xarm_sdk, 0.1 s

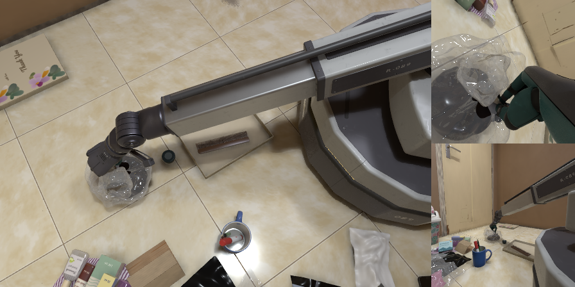R 839 326 72, 19 -28 -94, 63 77 -10, 0, tips 15 42 119, 17 55 121, 7 32 70, -8 29 64, -17 31 56. Camera 486 564 946, 7 -39 -92, -98 -21 2
arm.set_servo_cartesian([839.2, 325.7, 72.0, -173.9, 19.1, 142.4])
arm.set_gripper_position(0)
arm.move_thumb(14.8, 41.7, 119.2)
arm.move_index(16.9, 55.0, 120.8)
arm.move_middle(6.7, 32.3, 69.9)
arm.move_ring(-7.7, 28.9, 64.2)
arm.move_little(-16.9, 31.1, 56.3)

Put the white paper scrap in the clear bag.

arm.set_servo_cartesian([839.0, 325.0, 66.3, -174.0, 19.2, 142.4])
arm.move_thumb(15.8, 44.7, 118.2)
arm.move_index(17.9, 49.0, 118.7)
arm.move_middle(6.7, 34.3, 78.9)
arm.move_ring(-8.7, 29.9, 70.2)
arm.move_little(-15.9, 30.2, 63.3)
